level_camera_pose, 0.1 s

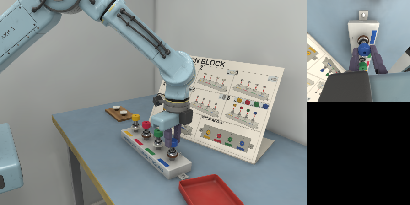R 62 336 637, 0 100 0, -71 0 -71, 25. Camera 427, 0 34 94, 100 0 0
R515584409500600500429500429025

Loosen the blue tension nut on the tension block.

R514584410499600500472500404000
